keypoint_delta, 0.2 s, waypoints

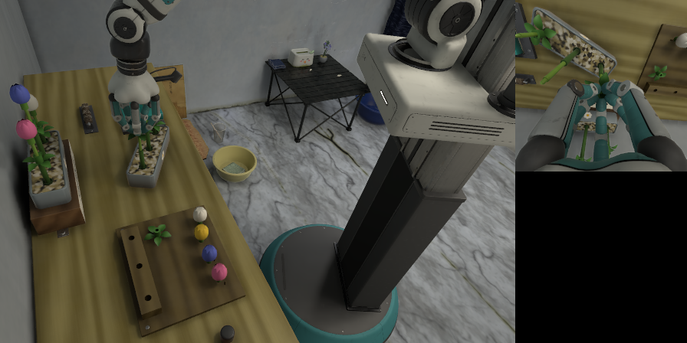R -224 536 681, -4 100 -1, -37 -3 -93, 10, tips 0 -14 146, 13 -4 146, 8 10 147, -7 10 147, -11 -4 147. Camera 718, 9 69 72, 99 -12 0

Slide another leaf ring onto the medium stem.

R500500500496499491503499509t500508495i488504494m494488493r505490493l511506493
